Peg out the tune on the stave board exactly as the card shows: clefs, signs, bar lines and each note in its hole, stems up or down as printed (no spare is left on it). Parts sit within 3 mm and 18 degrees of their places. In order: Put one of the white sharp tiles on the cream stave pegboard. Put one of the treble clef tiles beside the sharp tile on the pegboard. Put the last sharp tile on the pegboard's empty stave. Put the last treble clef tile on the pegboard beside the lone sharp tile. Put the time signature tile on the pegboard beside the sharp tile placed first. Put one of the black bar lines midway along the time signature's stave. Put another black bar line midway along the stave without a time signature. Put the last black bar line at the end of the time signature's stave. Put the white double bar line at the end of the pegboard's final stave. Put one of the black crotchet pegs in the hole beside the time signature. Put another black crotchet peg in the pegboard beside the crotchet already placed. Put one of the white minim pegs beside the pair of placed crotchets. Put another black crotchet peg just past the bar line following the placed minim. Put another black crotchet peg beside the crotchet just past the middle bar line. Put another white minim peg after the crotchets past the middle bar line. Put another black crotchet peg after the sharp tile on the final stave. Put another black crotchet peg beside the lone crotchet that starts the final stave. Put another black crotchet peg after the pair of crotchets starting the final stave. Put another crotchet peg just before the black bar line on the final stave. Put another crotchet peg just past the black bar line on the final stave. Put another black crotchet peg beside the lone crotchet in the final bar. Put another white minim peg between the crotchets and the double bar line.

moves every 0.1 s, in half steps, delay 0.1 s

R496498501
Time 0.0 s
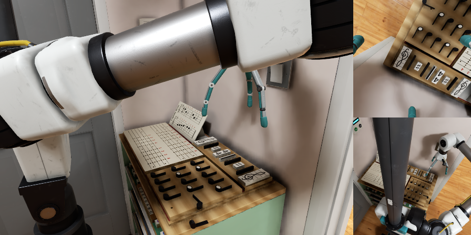C520 R545546389500600500461500592175t500404700i583548700m417548700e537487302

B499503500
B496511499
B492522498
B488533498
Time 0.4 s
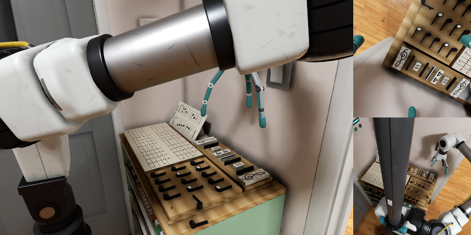C520 R543546389499600501461499592175t500404700i583548700m417548700e535487303

B484542498
R493496511 B481549497
B479555496
B478559496
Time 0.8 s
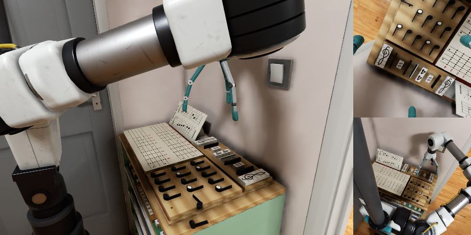C520 R529546405500600500462500592175t500404700i583548700m417548700e523487317

B477561496
B477560497
B477559497
B478556496
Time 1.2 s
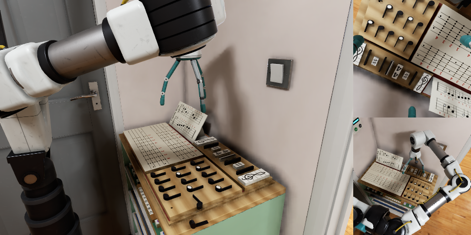C520 R510546424500600500463500593175t500404700i583548700m417548700e503487335

B481550496
B484543497
B487534498
B490525499
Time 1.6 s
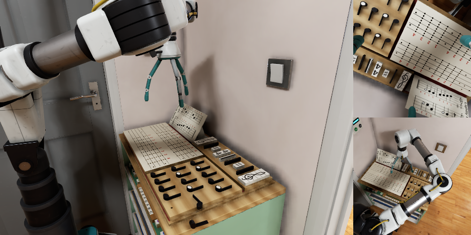C520 R495546439500600500464500593175t500404700i583548700m417548700e486487350

B495514500
hold
hold
hold
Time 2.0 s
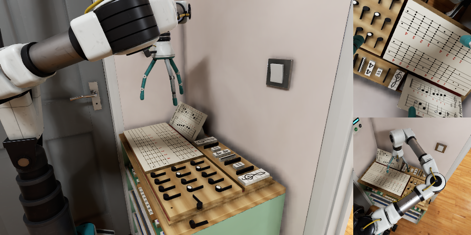C520 R491546444500600500464500593175t500404700i583548700m417548700e480487355

hold
hold
hold
hold
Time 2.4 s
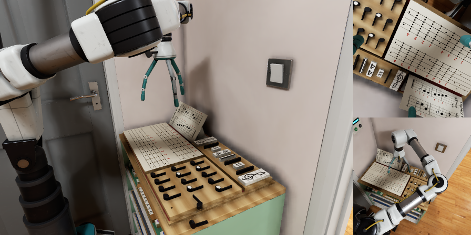C520 R492546442500600500464500593175t500404700i583548700m417548700e481487355

hold
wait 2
R498498501t500504500i496498500m504498500
R501498502t500510500i491495500m508495500
R505498502t500512500i490494500m510494500
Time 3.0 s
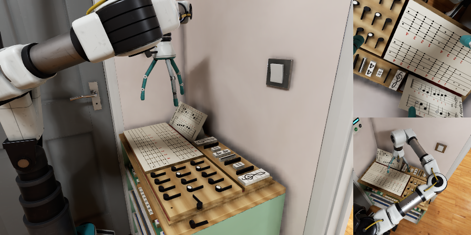C520 R491546443500600500464500593175t500405700i582547700m418547700e481487356

R510498503t500511500i491495500m510495500
R516498503t500511500i491495500m510495500
R520498504t500511500i491495500m509495500
R525498504500498500500t500511500i491495500m509494500
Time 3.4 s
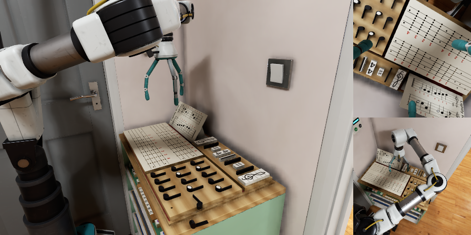C520 R493546443500600500464500593147t500420700i569540700m431540700e481487356

R525498504t500511500i490494500m509494500
R527498503t500511500i490494500m509494500
R527498503t500511500i490494500m510495500
R527500503t500511500i490494500m510495500
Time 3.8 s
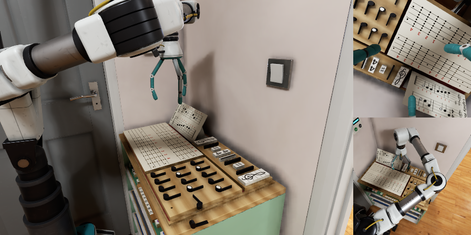C520 R498546443499600500463500593119t500435700i557533700m443533700e481488357

R527504503t500511500i490494500m510495500
R527508503499498498500t500511500i490494500m510494500
R527512503t500512500i490494500m510494500
R527516505t500512500i490494500m510494500
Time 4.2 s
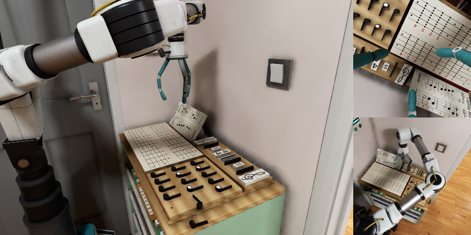C520 R503547444499600500463500593090t500449700i545526700m455526700e482489359

R527520505t500512500i490494500m510494500
R527524505t500512500i489494500m510494500
R527528503t500512500i489494500m511494500
R527532503500498500500t500506500i490495500m510494500
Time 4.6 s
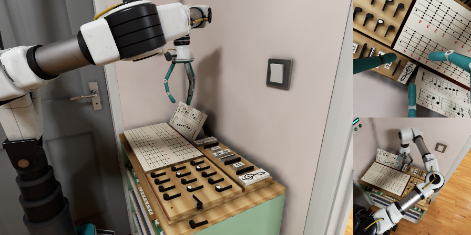C520 R508551444500600500462500593061t500465700i532518700m467519700e482490360

R527536503t500505500i495497500m505497500
R527538503t500502499i498499499m502499499
R527542503t500509498i492495498m508495498
R527544503t500501500i499499500m501499500
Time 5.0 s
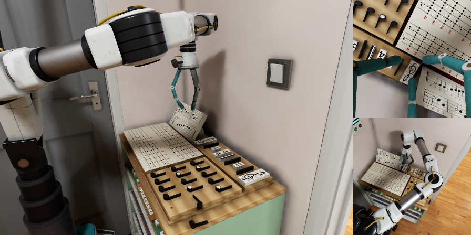C520 R513557445499600500461500592042t500473700i523514700m476514700e483494362

R525546504
R525548504m497502501
R527548505499498498500
R527548503
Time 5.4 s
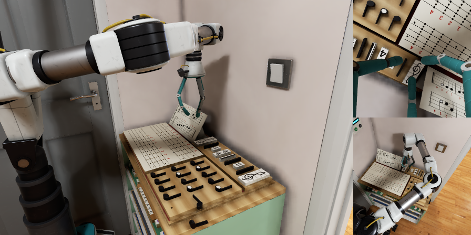C520 R518565445499600500461500592038t500475700i522512700m478513700e484498364

R527550503
R527550503
R527552503
R527550503502498499500
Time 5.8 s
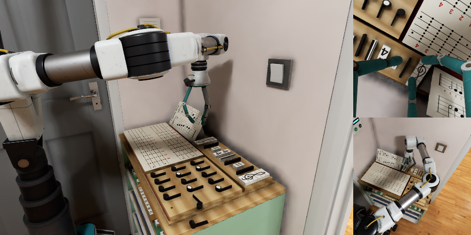C520 R523574446500600499460500592038t500474700i522512700m478513700e485502366

R527548503
R527546503
R527546505
R527544503
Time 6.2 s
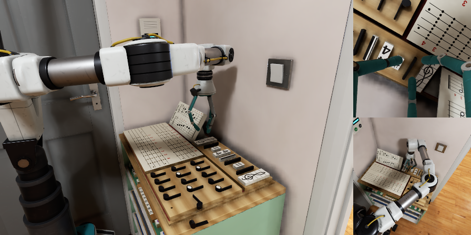C520 R529583446499600500460500591038t500474700i522512700m478513700e485506368

R527542503499500498500
R527538503499498498500
R525536504
R525532504
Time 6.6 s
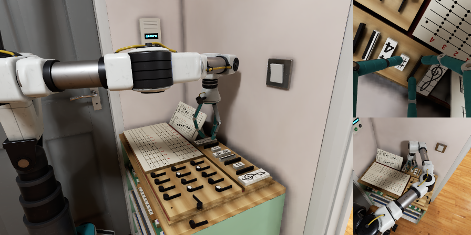C520 R533591447499600500459500591038t500474700i522512700m478513700e486511372

R522530503
R518526504
R513522502
R507518502
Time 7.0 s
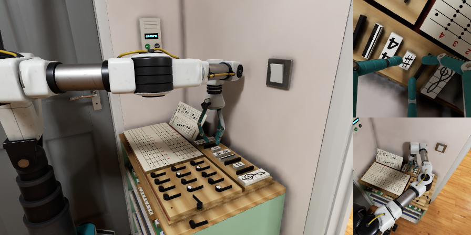C520 R538596447500600500459500591038t500474700i522512700m478513700e486514375

R501514502
R498508501
R496504501
hold
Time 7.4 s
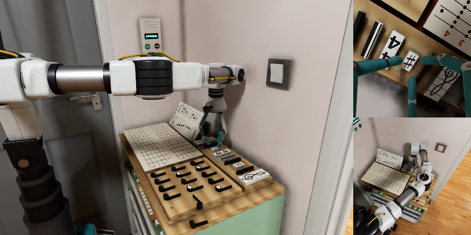C520 R539599447500600500459500591038t500474700i522512700m478513700e486515376

hold
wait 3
R496496501
R494494502
hold
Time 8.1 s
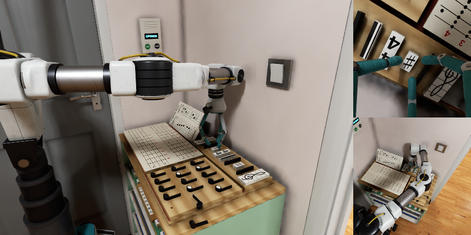C520 R539600448500600500459500591038t500474700i522512700m478513700e486516376

hold
hold
R498504501
R498512501
R498522501
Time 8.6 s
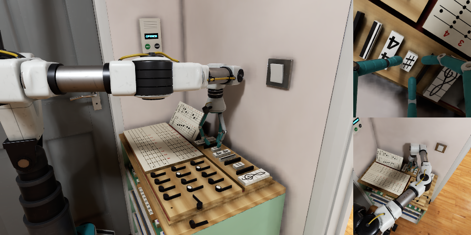C520 R539600448500600500459500591038t500474700i522512700m478513700e486516376

R498526501
R496522499
R496514499
hold
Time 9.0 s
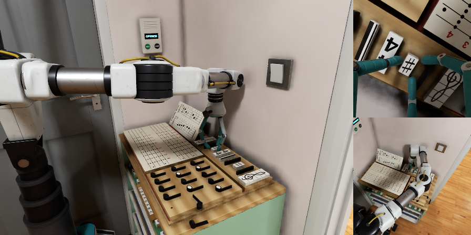C520 R539604448500600500459500591038t500474700i522512700m478513700e486518377

R498500501
hold
Rt500505500i495498500m504497500
hold
Rt500505500i495497500m504497500
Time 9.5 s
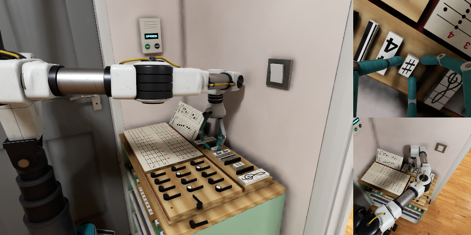C520 R539605448500600500459500591034t500477700i520512700m480512700e486518377

Rt500501500i496497500m504498500
Rt500504499i496497499m504498499
Rt500510497i489493496m511494496
Rt500517494i482489492m518490492
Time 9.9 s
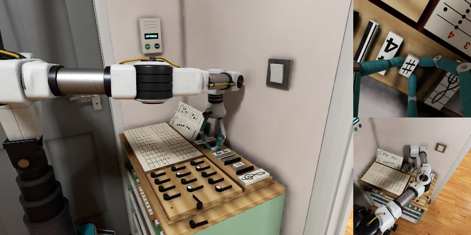C520 R539605447500600500459500591026t500478700i515510700m484510699e486518377

Rt500518494i483488492m517489493
R496494501t500520494i489488495m511489496
R496488501t500518495i495488497m504488498
R496478501i496487497
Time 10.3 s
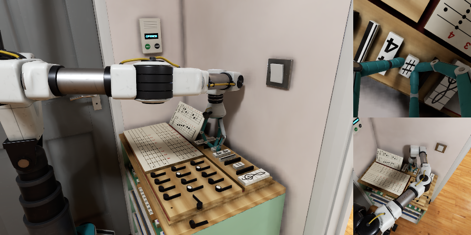C520 R539605447500600500459500591014t500480699i506508696m494508696e486518377

R496468501i496486497m503486497
R496464501
R498464501t500519494i497486497m502487497
R498472501
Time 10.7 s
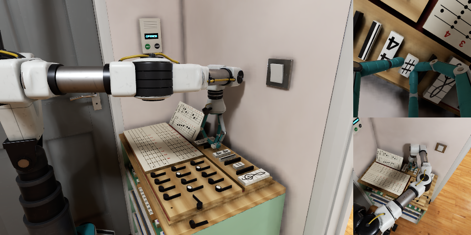C520 R539600448500600500459500591014t500479700i505507697m493507697e486516376

R498482501i499486497m502487497
hold
Rt500520493i500485497m500486497
hold
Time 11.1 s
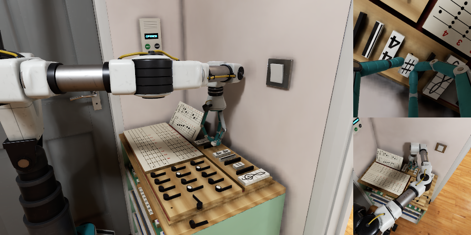C520 R539598447500600500459500591014t500479699i506507697m493507697e486515376

R496496501t500521493i501485498m499486498
hold
R492496503
R485494505
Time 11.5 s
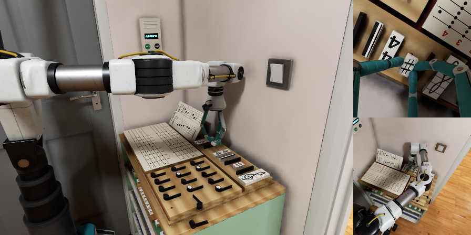C520 R539597448500600500459500591014t500478699i506506697m493506697e486515376

R463492511
R439490519e501488485
R412490533
R394490549498500501500
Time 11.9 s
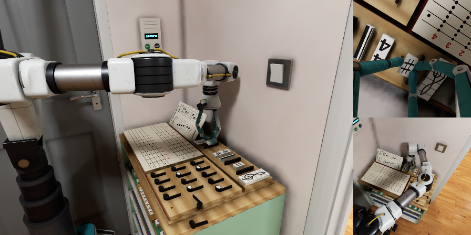C520 R532597450500600500459500591014t500478699i506506697m493506697e486514374

R389490570
R392494591
R406496607
R416496618
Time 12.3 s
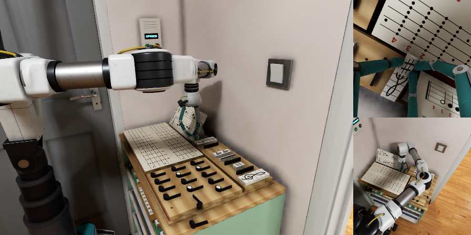C520 R514596462500600499459501591014t500478699i506506697m493506697e486511377

R424496622500498500500
R424498624499498498500
R425498626
R425498626
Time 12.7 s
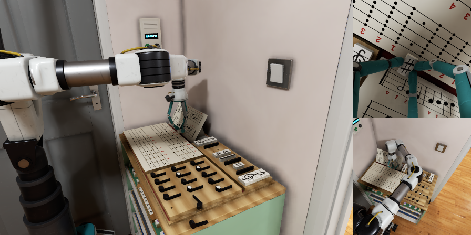C520 R502595482501600498458502591014t500478699i506506697m493506697e484512394

R427498625
R428498622499500498500
R431500617
R436504609
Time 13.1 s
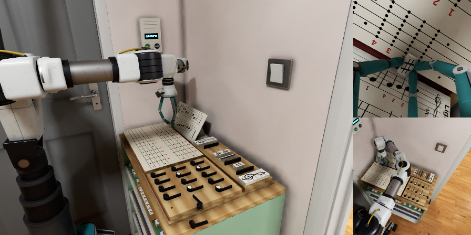C520 R489596503501600498458502591014t500478699i506506697m493506697e477513415

R448508588t500523492i501486497m499487498
R461512564
R476514536
R489514517
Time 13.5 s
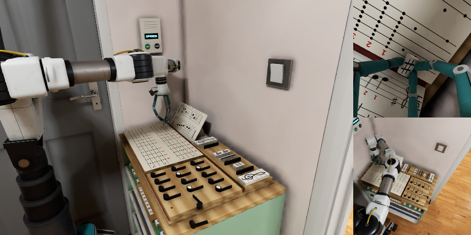C520 R481597518501600497458503591014t500478699i506506697m493506697e468515430

R496512506
hold
hold
R497500499
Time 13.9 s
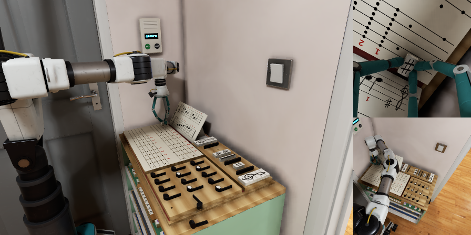C520 R480599519501600498458503591014t500478699i506506697m493506697e467516433

hold
hold
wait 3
R500500500
R500502500
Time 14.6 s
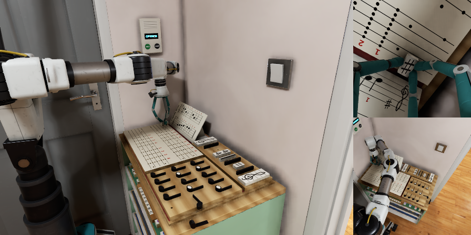C520 R480600519501600498458502591014t500478699i506506697m493506697e467516432

R500504500
R500506500
R498510501
R498512501
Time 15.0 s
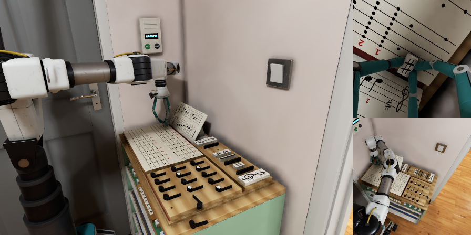C520 R481601519501600498458502591014t500478699i506506697m493506697e467517433

R498514501
R498514501
hold
hold
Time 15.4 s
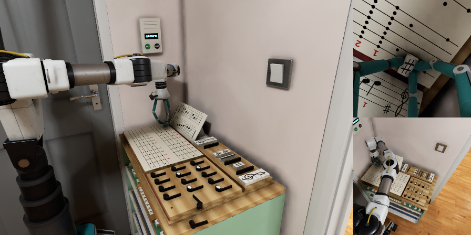C520 R481603519501600498458502591014t500478699i506506697m493506697e466518433

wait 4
R497500499
hold
hold
hold
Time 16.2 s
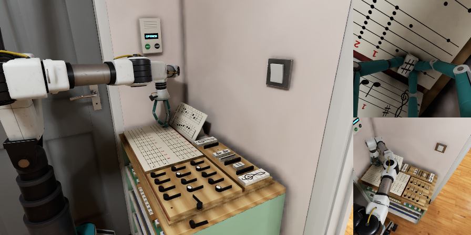C520 R481604519501600498458502591014t500478699i506506697m493506697e466519433

Rt500517495i501490499m501493499
Rt500506499i500496500m500497500
Rt500499500i501500500m499500500
Rt500498500i501500500m498500500
Ri502501500m497500500
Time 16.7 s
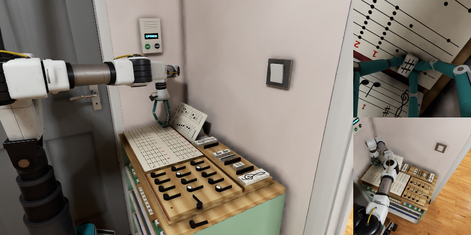C520 R481604519501600498458502591016t500476700i506507697m493507697e466519433

Rt500499500i503501500m497501500
Rt500496500i508503501m492503501
Rt500495499i512504501m489505501
Rt500497500i511504502m490504502
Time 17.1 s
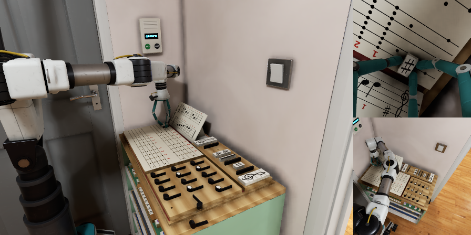C520 R481604519501600498458502591026t500473700i512509698m487509698e466519433

Rt500501500
Rt500503500i503501501
R498494501t500503500m499500500
R498490501i501500500m499500500
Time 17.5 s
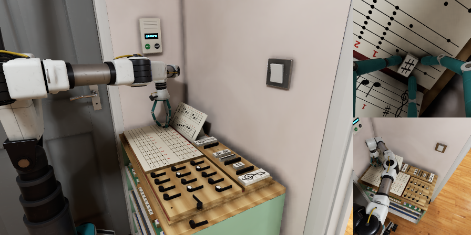C520 R481604519501600498458502591038t500473699i521513699m479512699e466519433

R498482501
R497476499
R499472496
R501472491t500497500i503502500m497502500
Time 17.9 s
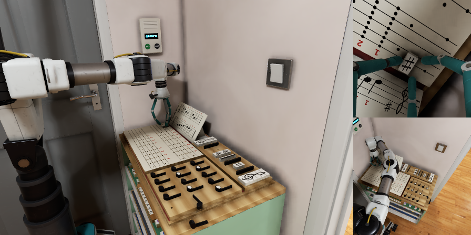C520 R481601519502600498458503591038t500474699i522513699m479512699e467517433

R512476473t500492500i508504500m492505500
R523482450t500490500i509505500m491505500
R537488417501500502500
R548494394
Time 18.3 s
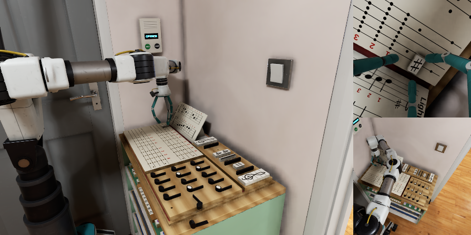C520 R484598514502600498458502591056t500465699i529517699m471517699e470515428

R557496377503500501500
R560498369503500501500
R562498366503500503500
R562498366
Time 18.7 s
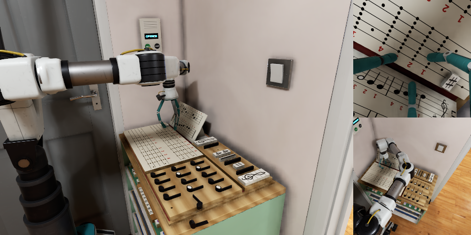C520 R494597493501600500458500591059t500464699i531518699m469518699e480514408

R560496367501500504500
R560496367501502502500e516494376
R565496370503502501500e510494382
R573498380
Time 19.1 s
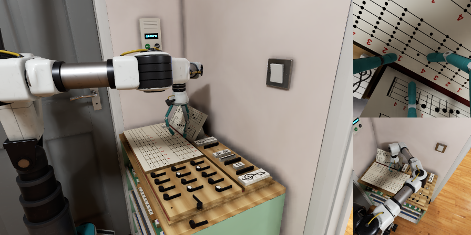C520 R505597470499600502458498591059t500464699i531518699m469518699e485513385

R593500413503500501500
R607500454
R605502510503500501500
R585504551
